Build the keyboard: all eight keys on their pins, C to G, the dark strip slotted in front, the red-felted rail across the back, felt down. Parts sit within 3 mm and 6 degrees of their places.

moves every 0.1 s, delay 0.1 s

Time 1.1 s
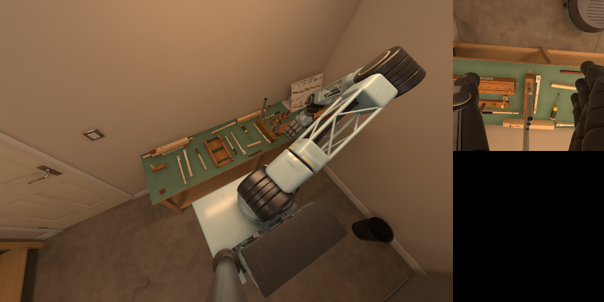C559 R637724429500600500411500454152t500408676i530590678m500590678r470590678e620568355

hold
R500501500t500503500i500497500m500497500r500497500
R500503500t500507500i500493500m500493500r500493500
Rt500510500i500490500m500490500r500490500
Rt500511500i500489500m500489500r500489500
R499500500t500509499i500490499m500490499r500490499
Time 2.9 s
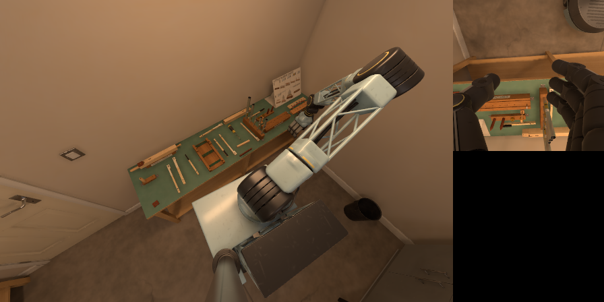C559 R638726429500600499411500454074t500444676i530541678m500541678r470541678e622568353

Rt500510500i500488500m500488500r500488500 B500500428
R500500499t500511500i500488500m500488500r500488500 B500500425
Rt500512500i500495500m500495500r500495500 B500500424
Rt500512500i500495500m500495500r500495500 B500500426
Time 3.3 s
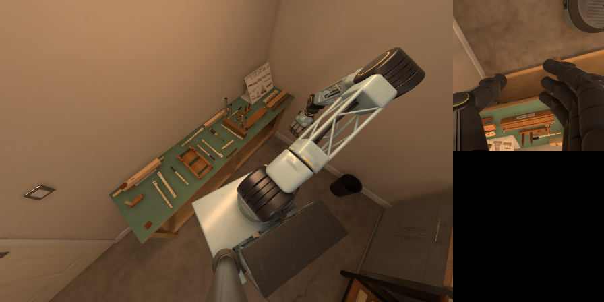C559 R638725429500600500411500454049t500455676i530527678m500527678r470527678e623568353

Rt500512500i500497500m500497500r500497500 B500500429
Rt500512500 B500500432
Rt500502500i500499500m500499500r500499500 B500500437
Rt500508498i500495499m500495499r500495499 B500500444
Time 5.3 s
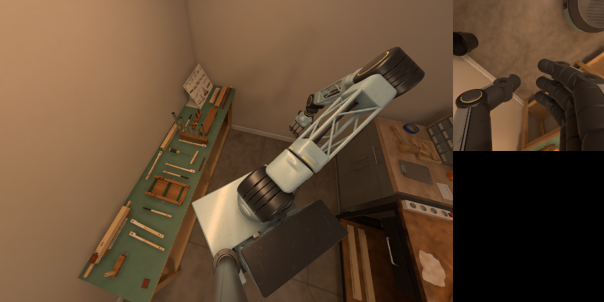C559 R637725429500600500411500454024t500475676i530523678m500523678r470523678e621568355

B500500485
B500500484
B500500483
B500500483
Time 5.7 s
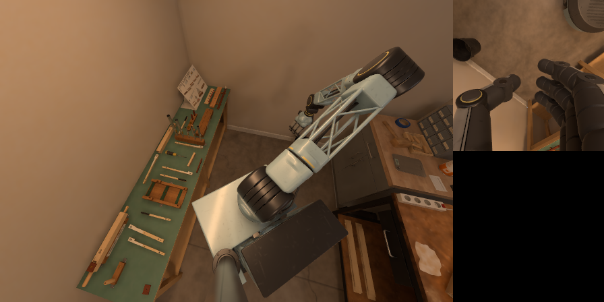C559 R637725429500600500411500454024t500475676i530523678m500523678r470523678e621568355

B500500483
B500500482
B500500482
B500500482
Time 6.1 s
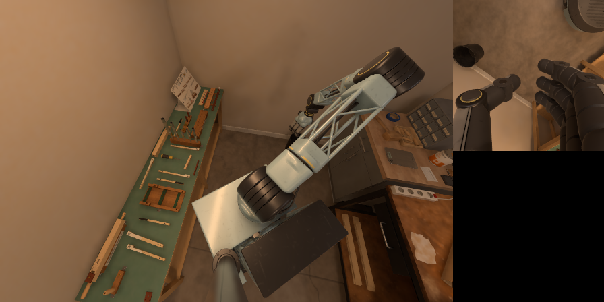C559 R637725429500600500411500454024t500475676i530523678m500523678r470523678e621568355

B500500483
B500500483
B500500483
B500500483
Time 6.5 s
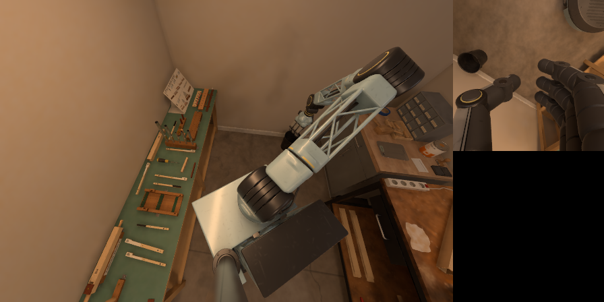C559 R637725429500600500411500454024t500475676i530523678m500523678r470523678e621568355

B500500484
B500500485
B500500486
B500500487
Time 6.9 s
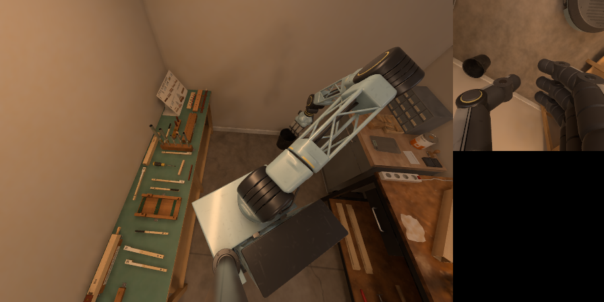C559 R637725429500600500411500454024t500475676i530523678m500523678r470523678e621568355

B500500488
B500500490
B500500491
B500500492
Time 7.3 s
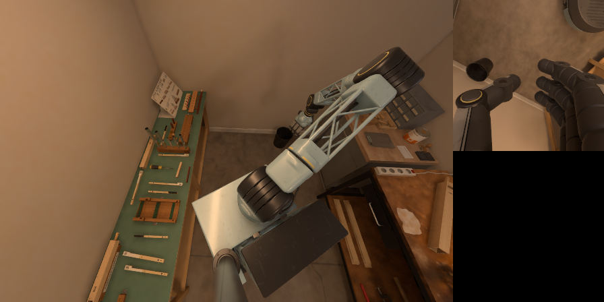C559 R637725429500600500411500454024t500475676i530523678m500523678r470523678e620568355

B500500493
B500500495
B500500497
hold
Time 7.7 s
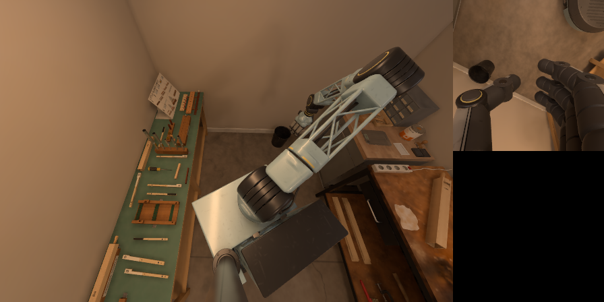C559 R637725429500600500411500454024t500475676i530523678m500523678r470523678e620568356

hold
hold
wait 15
B500500499
B500500495
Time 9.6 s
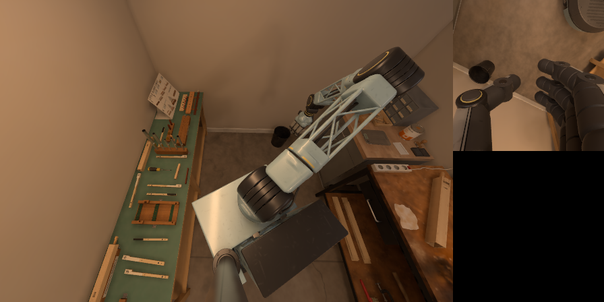C559 R637725429500600500411500454024t500475676i530523678m500523678r470523678e620568356

B500500491
B500500488
B500500488
B500500491
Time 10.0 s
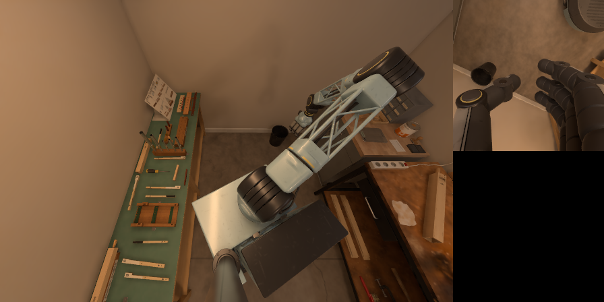C559 R637725429500600500411500454024t500475676i530523678m500523678r470523678e620568356

hold
hold
hold
hold
hold
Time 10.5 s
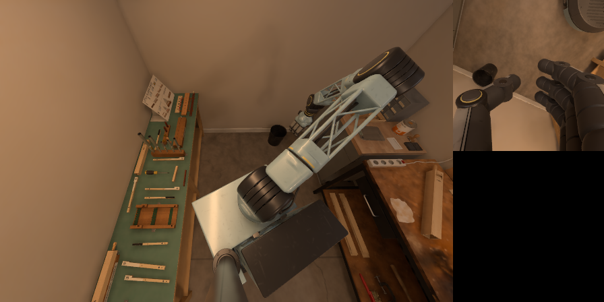C559 R637725429500600500411500454024t500475676i530523678m500523678r470523678e620568356

hold
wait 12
B496500500
B485500500
B471500500
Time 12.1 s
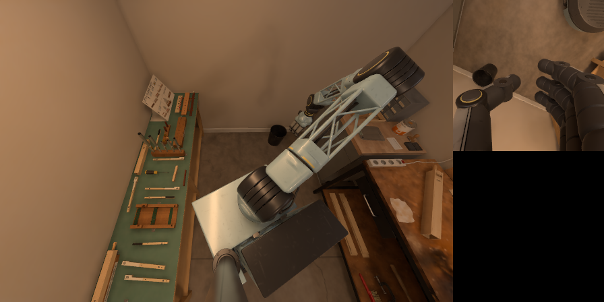C559 R638726428500600499411500454024t500475676i530523678m500523678r470523678e621568354

B458500499
B449500499
B443500499
B440500499
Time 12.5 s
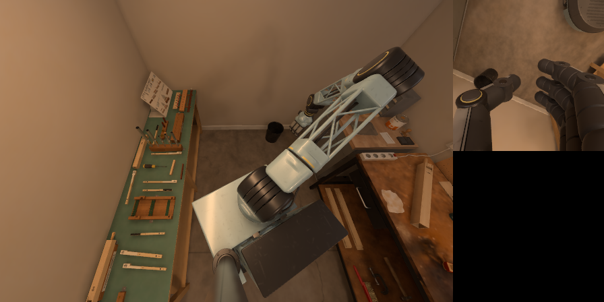C559 R637726429500600500411500454024t500475676i530523678m500523678r470523678e620568356

B441500499
B446500499
B455500499
B467500500
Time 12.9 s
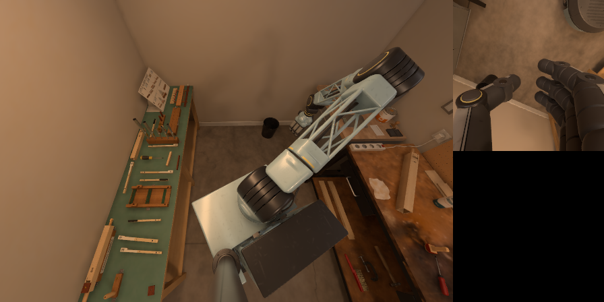C559 R637725429500600500411500454024t500475676i530523678m500523678r470523678e620568356

B482500500
hold
hold
hold
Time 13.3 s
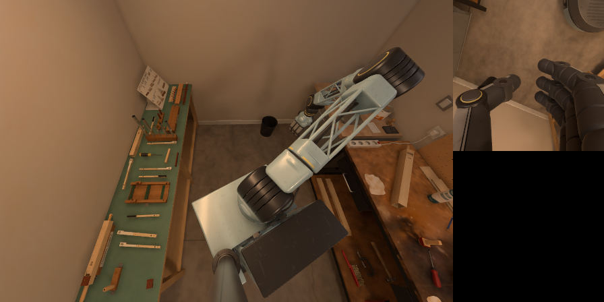C559 R637726429500600500411500454024t500475676i530523678m500523678r470523678e620568355

hold
hold
hold
hold
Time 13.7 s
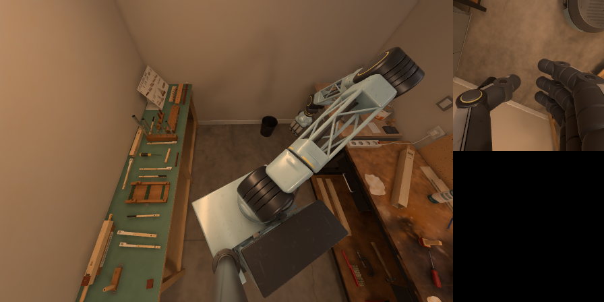C559 R637725429500600500411500454024t500475676i530523678m500523678r470523678e620568356

hold
hold
B500500497
B500500488
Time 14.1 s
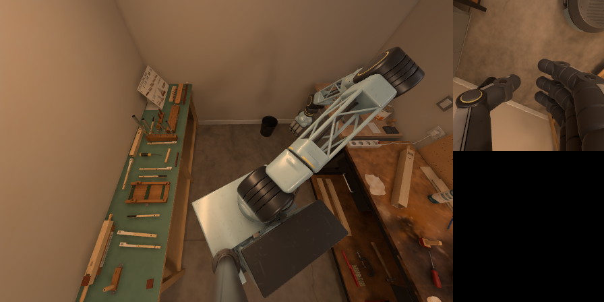C559 R637725429500600500411500454024t500475676i530523678m500523678r470523678e620568356

B500500474
B500500461
R502500498 B500500449
B500500440
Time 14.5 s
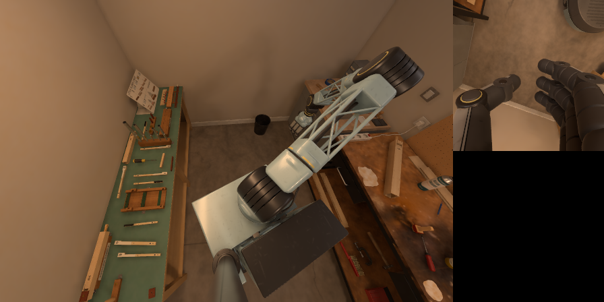C559 R637725429500600499411500454024t500475676i530523678m500523678r470523678e620568356

R501500499 B500500434
B500500431
B500500431
B500500435
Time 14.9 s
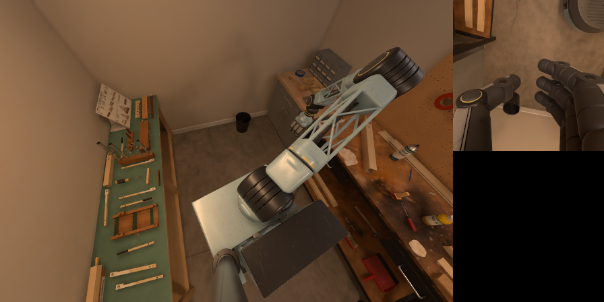C559 R638726429500600500411500454024t500475676i530523678m500523678r470523678e620568355

B500500443
B500500452
B500500464
B500500477
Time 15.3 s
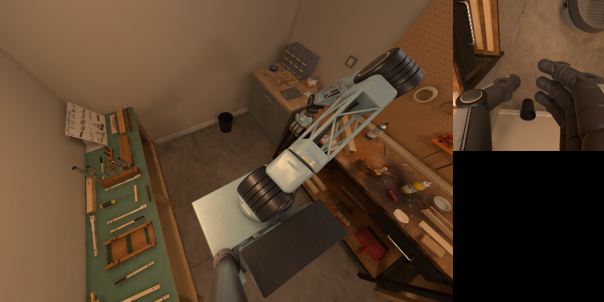C559 R638726429500600500411500454024t500475676i530523678m500523678r470523678e620569355

R498499501
R497499501 B505500499
B515500501
B525500500
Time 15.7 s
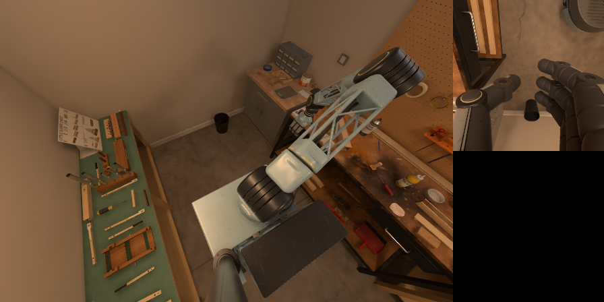C559 R637725429500600500411500454024t500475676i530523678m500523678r470523678e620568357

B534500500
B542500500
R500500500 B550500500
B556500500
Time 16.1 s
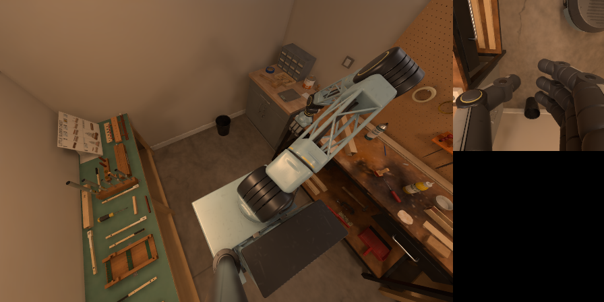C559 R637725429500600500411500454024t500475676i530523678m500523678r470523678e620568356

B561500500
B565500499
B568500499
B570500499
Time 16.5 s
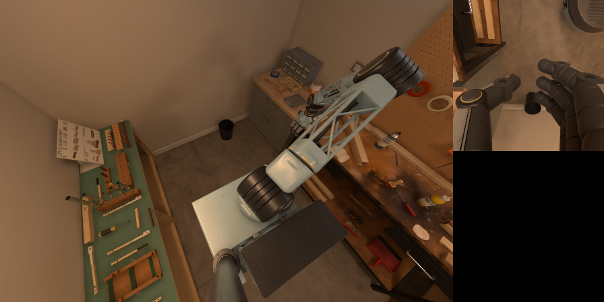C559 R637725429500600500411500454024t500475676i530523678m500523678r470523678e620568356

B569500500
B567500500
B564500499
B560500499
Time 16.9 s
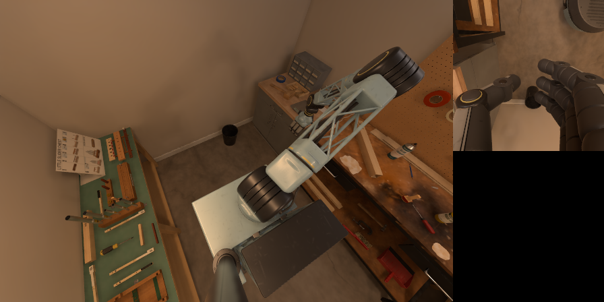C559 R637725429500600500411500454024t500475676i530523678m500523678r470523678e620568356

B553500500
B546500500
B538500500
B530500500
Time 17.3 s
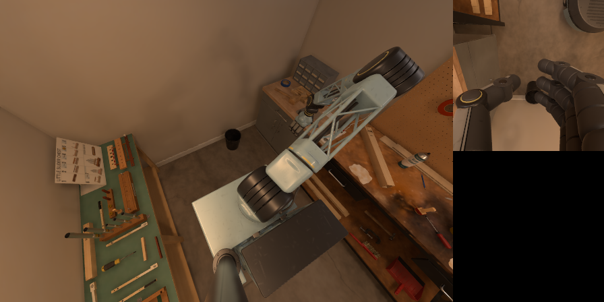C559 R637726429500600499411500454024t500475676i530523678m500523678r470523678e620568355

B520500500
B510500500
B503500502
B500500508
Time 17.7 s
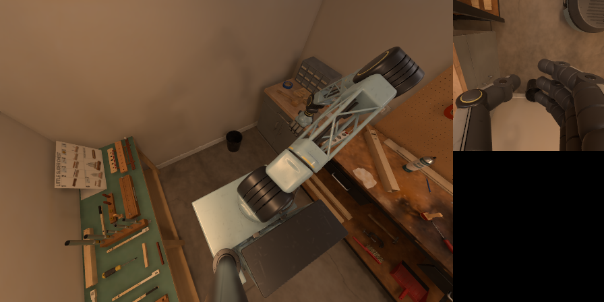C559 R637725429500600499411500454024t500475676i530523678m500523678r470523678e620568356

B500500518
B500500528
R498500501 B500500536
B499500543
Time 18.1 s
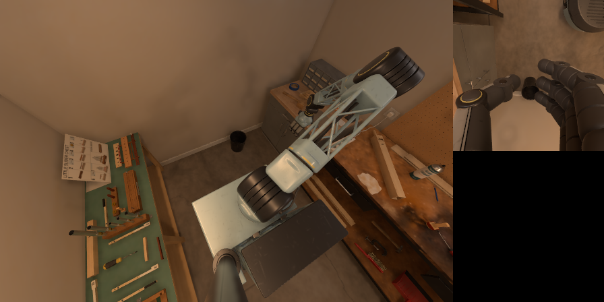C559 R637726429500600500411500454024t500475676i530523678m500523678r470523678e620568355

R499499500 B499500550
B500500557
R498500501 B500500563
B500500568
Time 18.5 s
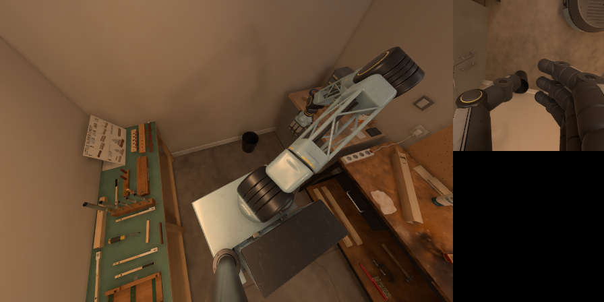C559 R637725429500600500411500454024t500475676i530523678m500523678r470523678e620568356

B500500571
B500500574
B500500577
B500500578
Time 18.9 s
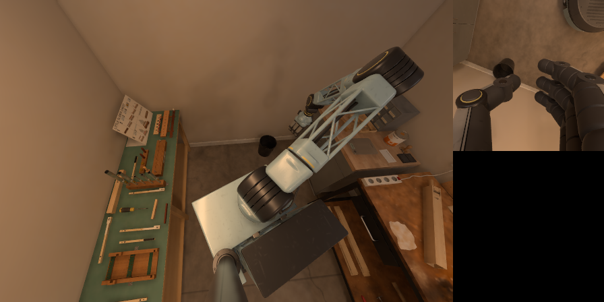C559 R637726429500600500411500454024t500475676i530523678m500523678r470523678e620568356

B500500578
B500500576
B500500574
B500500571
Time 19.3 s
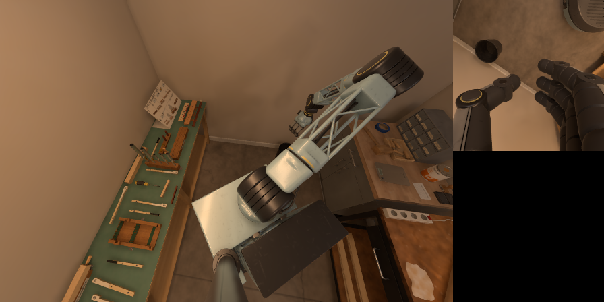C559 R637726429500600499411500454024t500475676i530523678m500523678r470523678e620568356

B500500567
B500500561
B500500555
B500500548
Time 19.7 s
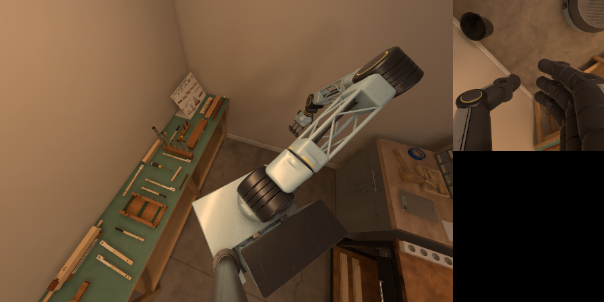C559 R637726429500600499411500454024t500475676i530523678m500523678r470523678e620568356

B500500541
R501500499 B500500533
B500500524
B500500515
